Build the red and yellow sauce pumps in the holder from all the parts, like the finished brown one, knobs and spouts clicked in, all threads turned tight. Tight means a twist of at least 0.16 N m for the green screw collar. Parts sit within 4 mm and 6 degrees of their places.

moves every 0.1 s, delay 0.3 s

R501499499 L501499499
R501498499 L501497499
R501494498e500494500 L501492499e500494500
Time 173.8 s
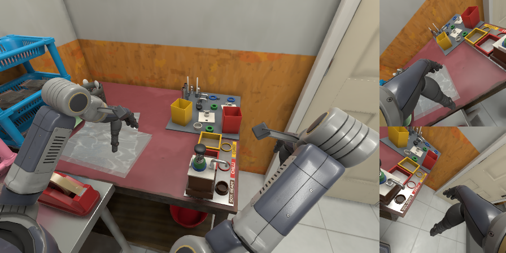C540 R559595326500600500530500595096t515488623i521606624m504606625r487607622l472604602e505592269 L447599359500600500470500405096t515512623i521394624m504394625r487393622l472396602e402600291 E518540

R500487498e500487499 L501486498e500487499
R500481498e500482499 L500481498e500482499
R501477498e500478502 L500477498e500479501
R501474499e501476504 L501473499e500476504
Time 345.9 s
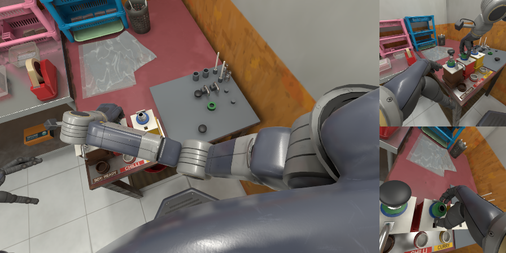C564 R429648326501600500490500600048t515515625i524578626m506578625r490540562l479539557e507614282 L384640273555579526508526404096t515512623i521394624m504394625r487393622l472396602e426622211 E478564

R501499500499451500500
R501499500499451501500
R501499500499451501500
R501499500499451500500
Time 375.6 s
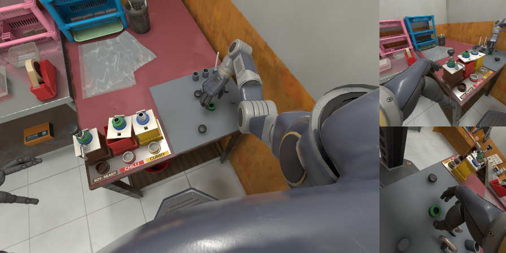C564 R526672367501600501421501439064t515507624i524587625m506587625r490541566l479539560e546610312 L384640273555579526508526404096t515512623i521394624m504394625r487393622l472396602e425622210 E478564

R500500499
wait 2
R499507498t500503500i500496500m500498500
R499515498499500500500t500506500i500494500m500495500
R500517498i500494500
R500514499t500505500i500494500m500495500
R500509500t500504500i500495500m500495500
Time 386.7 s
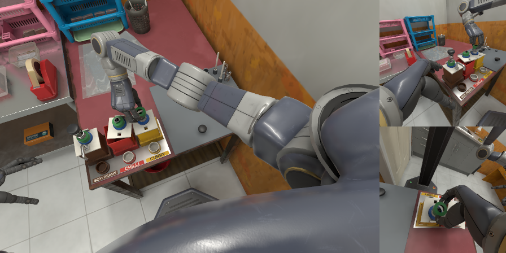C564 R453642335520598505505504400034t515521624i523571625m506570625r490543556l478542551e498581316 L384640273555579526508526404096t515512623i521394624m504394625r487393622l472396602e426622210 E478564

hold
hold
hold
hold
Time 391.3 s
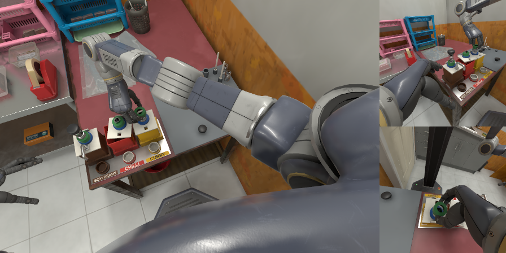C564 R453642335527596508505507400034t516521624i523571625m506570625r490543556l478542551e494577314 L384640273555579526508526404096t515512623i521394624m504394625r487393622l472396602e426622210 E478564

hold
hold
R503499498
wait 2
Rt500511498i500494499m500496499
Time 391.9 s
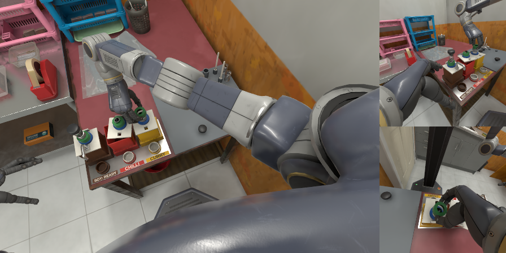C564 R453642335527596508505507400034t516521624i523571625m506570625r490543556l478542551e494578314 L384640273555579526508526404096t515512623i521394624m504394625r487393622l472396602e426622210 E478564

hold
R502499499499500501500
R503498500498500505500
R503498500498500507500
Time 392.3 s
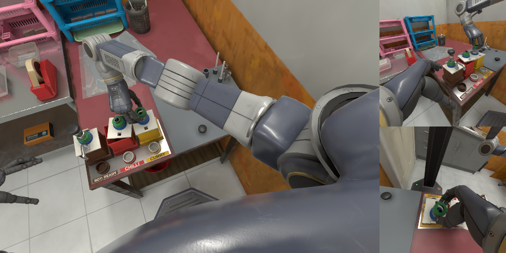C564 R454642335527596508505507400034t516521624i523571625m506570625r490543556l478542551e495579314 L384640273555579526508526404096t515512623i521394624m504394625r487393622l472396602e426622210 E478564

R504499500498500507500
R503498500498500507500
R503499500498500507500
R503499500498500505500e510504504
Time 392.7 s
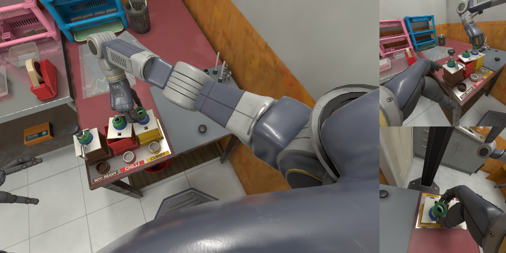C564 R454642335520598505505504400034t515521624i524571625m506570625r490543556l478542551e499582316 L384640273555579526508526404096t515512623i521394624m504394625r487393622l472396602e426622210 E478564

R502499499499500503500
hold
hold
hold
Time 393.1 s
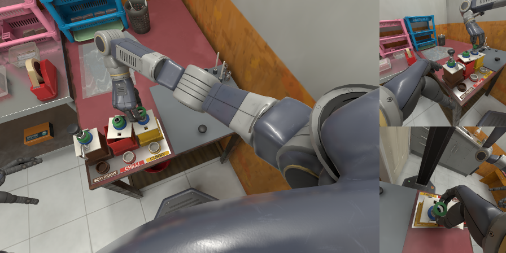C564 R454641335512599503505502400034t515521624i524571625m506570625r490543556l478542551e504587318 L384640273555579526508526404096t515512623i521394624m504394625r487393622l472396602e426622210 E478564

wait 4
R501499500
hold
hold
hold
R501502499
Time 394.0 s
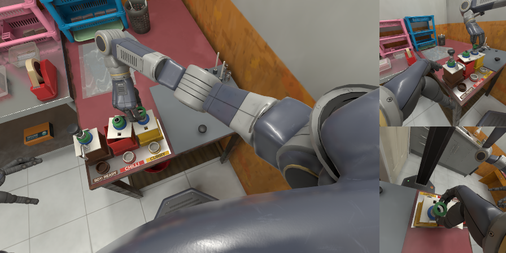C564 R454641336511599502505502400034t515521624i524571625m506570625r490543556l478542551e505587318 L384640273555579526508526404096t515512623i521394624m504394625r487393622l472396602e426622210 E478564

R500504499
R501504499
R501503499500501501500
R502504499
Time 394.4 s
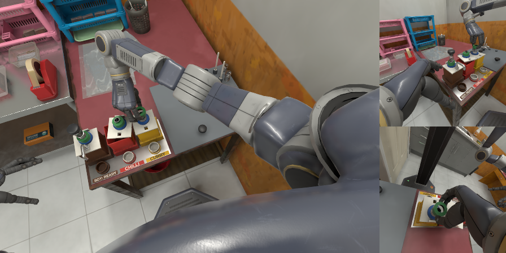C564 R454642335511599502504502400034t515521624i524571625m506570625r490543556l478542551e504587318 L384640273555579526508526404096t515512623i521394624m504394625r487393622l472396602e426622210 E478564

R502506499500500501500
R502508499
R502509499501500501500
R502507499
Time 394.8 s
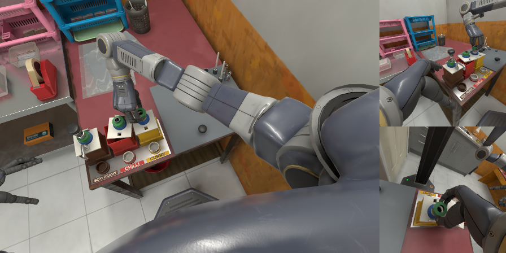C564 R453644335510599502504502400034t515521624i524571625m506570625r490543556l478542551e504587318 L384640273555579526508526404096t515512623i521394624m504394625r487393622l472396602e426622210 E478564

R502504499
R501502499
hold
hold
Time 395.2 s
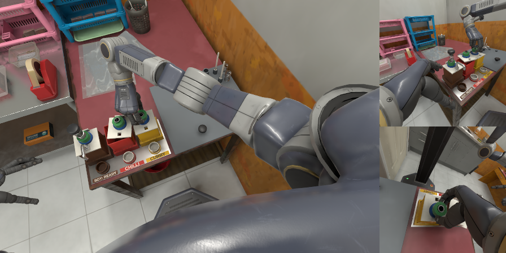C564 R453648335509600503504503400034t515521624i524571625m506570625r490543556l478542551e505588317 L384640273555579526508526404096t515512623i521394624m504394625r487393622l472396602e426622210 E478564

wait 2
R502500499500508500500
R502500499500515501500
R502500499500518501500
R502500499500518501500
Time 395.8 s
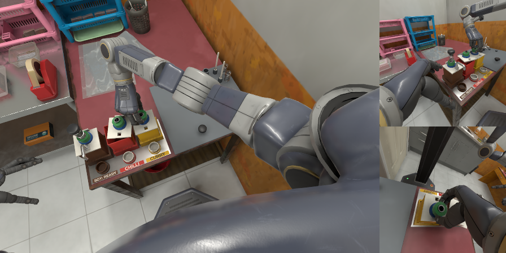C564 R453648336509600503504503400034t515521624i524571625m506570625r490543556l478542551e504588317 L384640273555579526508526404096t515512623i521394624m504394625r487393622l472396602e426622210 E478564

R501500499499518501500
R501500499499519501500
R502500499500519500500
R502500499500518500500
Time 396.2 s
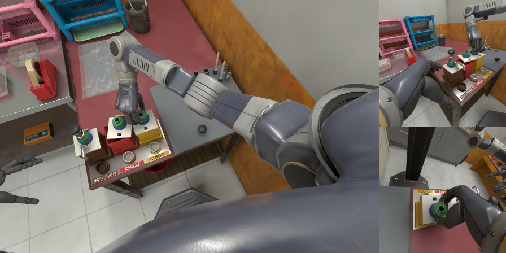C564 R453648335509600501479503402034t514521624i524571625m507570625r490543556l478542551e511594317 L384640273555579526508526404096t515512623i521394624m504394625r487393622l472396602e426622210 E478564

R501500499500518501500
R502500499500518501500
R502500499500518501500
R501500499500520500500
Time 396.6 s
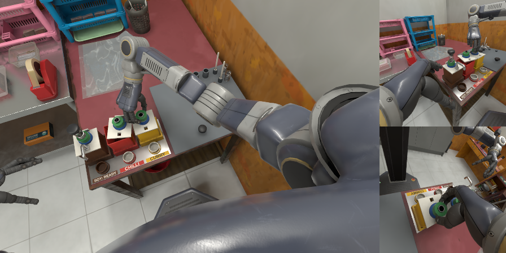C564 R453648335508600498452502412034t514521624i524571625m507570625r490543556l478542551e517601315 L384640273555579526508526404096t515512623i521394624m504394625r487393622l472396602e426622210 E478564

R501500499501533500500e522522481
R502500499501547501500
R503500498501553501500t503512498
R502500498501554501500
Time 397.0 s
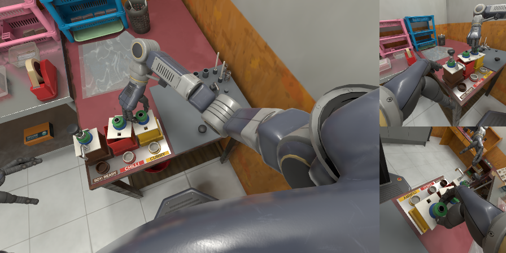C564 R453648336507600496429502430034t514520624i524570625m507570625r490543556l478542551e523608310 L384640273555579526508526404096t515512623i521394624m504394625r487393622l472396602e426622210 E478564

R501500499501554500500
R501500499501554500500
R501500498502553499500t505512498
R501499498502552499500e492506474
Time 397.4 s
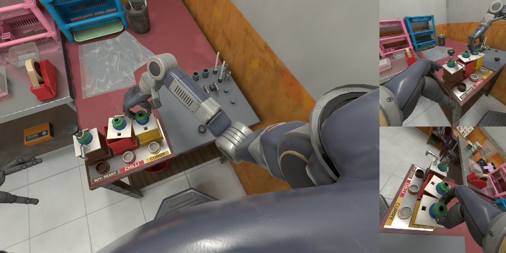C564 R454648336502600494400501499034t513521624i524570625m506570625r490543556l478542551e534620294 L384640273555579526508526404096t515512623i521394624m504394625r487393622l472396602e425622210 E478564

R500499499502552499500e482502479
R500500498502551498500
R500499498501552498500
R500499499501554498500
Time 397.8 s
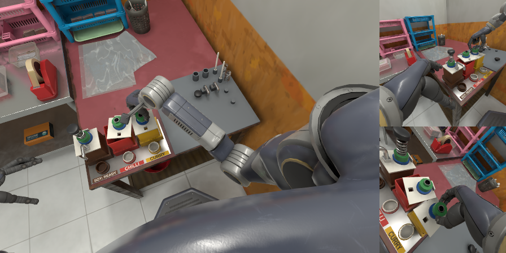C564 R454648336498600496431501572034t514521624i524571625m506570625r490543556l478542551e535625280 L384640273555579526508526404096t515512623i521394624m504394625r487393622l472396602e425622210 E478564

R500499500501555497500
R500499500500553497500
R500498499500535498500
R501498499500514499500
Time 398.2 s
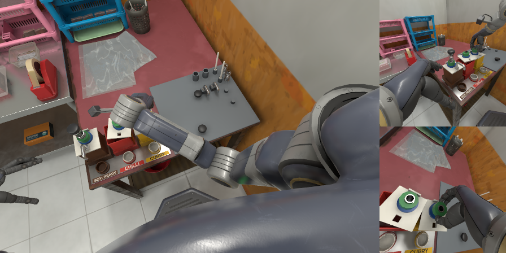C564 R454648336497600499504501600034t515521624i524571625m506570625r490543556l478542551e523622281 L384640273555579526508526404096t515512623i521394624m504394625r487393622l472396602e425622211 E478564

hold
hold
hold
hold
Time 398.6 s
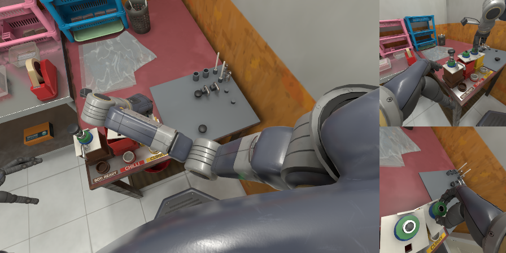C564 R454648336499600500554500584034t516521624i524571625m506570625r490543556l478542551e511616283 L384640273555579526508526404096t515512623i521394624m504394625r487393622l472396602e426622210 E478564

R500499499500502499500t501507499i499496499m500497499
R501499499500500500500t500501500i500499500m500499500
R501499500500481501500t500499500i500501500m500501500
R501499500500461500500t500497500i500503500m500503500
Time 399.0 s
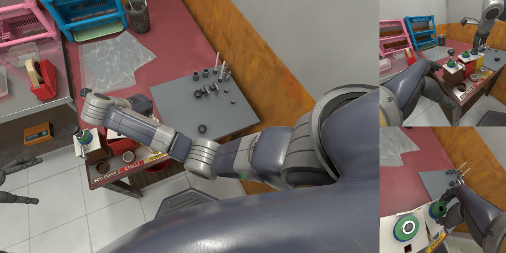C564 R454648336499600500554500584034t516521624i524571625m506570625r490543556l478542551e510616284 L384640273555579526508526404096t515512623i521394624m504394625r487393622l472396602e426622210 E478564

R502499499500453500500t500496500i500504500m500504500
R502499499500451501500t500495500i500505500m500507500r500499501l500499501
R501500499500451501500t499497500r500499502l500500503
R501500499500451501500i500502500r500499505l501498505
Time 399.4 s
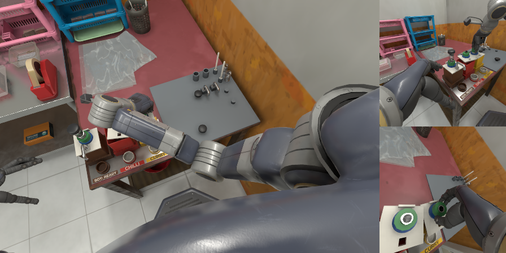C564 R454648336500600500528500596038t516519624i524573625m506572626r490543556l478542551e517619282 L384640273555579526508526404096t515512623i521394624m504394625r487393622l472396602e426622210 E478564

R501500499500451501500t499500500r500499504l500499503
R501499500501451501500r500498506l501498505
R501499500501451501500r500499505
R501499500500452501500r500499505l501499503
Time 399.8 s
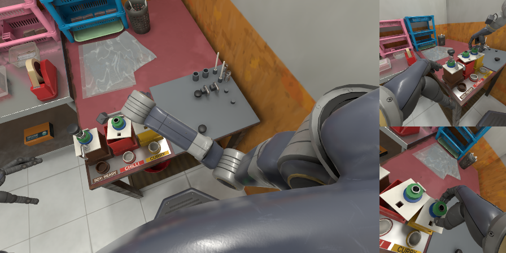C564 R454648336500600499455501589048t516515624i524578625m506578626r490542558l478541554e531624279 L384640273555579526508526404096t515512623i521394624m504394625r487393622l472396602e425622211 E478564

R502500500499451501500r500500502l500500502
R502500500499451500500r500500502l500500501
R501499499500451500500
R501499499500451501500
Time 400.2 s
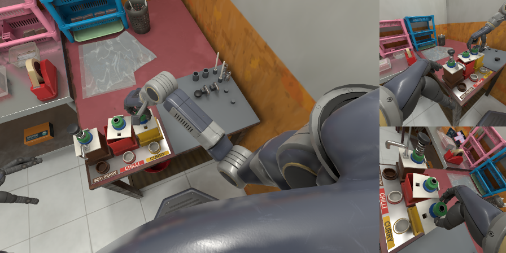C564 R454648336500600500406500535048t515515624i524578625m506579626r490540564l479539559e533624282 L384640273555579526508526404096t515512623i521394624m504394625r487393622l472396602e425622211 E478564

R502499500499451501500
R502499500499451500500
R501499499500451500500
R501499499500454500500
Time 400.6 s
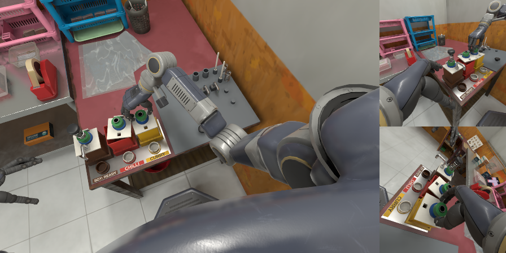C564 R454648336500600501408500461048t515515624i524578625m506579626r490540566l479539560e528618297 L384640273555579526508526404096t515512623i521394624m504394625r487393622l472396602e425622210 E478564

R502499500500472500500
hold
R502499499500499501500
hold
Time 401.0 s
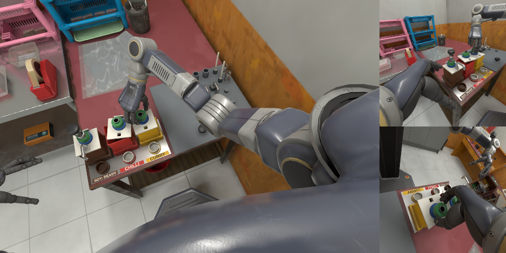C564 R454648336500600500459500409048t515515624i524578625m506579626r490540566l479539560e517604312 L384640273555579526508526404096t515512623i521394624m504394625r487393622l472396602e426622210 E478564

hold
hold
hold
hold
